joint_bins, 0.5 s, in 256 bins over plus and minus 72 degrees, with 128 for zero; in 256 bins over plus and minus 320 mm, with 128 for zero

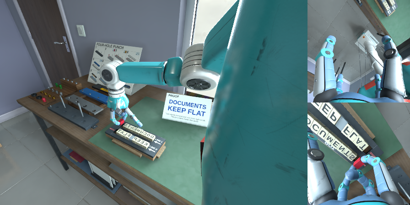R joints 27 34 -20 65 41 -83 10, 476 -414 83, 1 0 -100, 100 -2 1, 73, tips 0 -104 100, 16 0 124, 0 -17 79, -17 0 125. L joints 103 16 -68 88 -77 95 4, 348 -67 477, 0 0 -100, 0 -100 0, 126, tips 0 73 123, 73 0 123, 0 -73 123, -73 0 123. Torso joints 649. Base. Head -60 32. Camera 121 -78 465, 42 -73 -53, -87 -50 0

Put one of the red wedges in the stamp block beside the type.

129 127 127 123 128 131 125 147 128 128 128 128 128 128 128 128 128 128 128 128 128 128 128 128 128 128 128 255 128 128 128 128 128 128 128 128 128 128 128 128 128 128 128 128 128 128
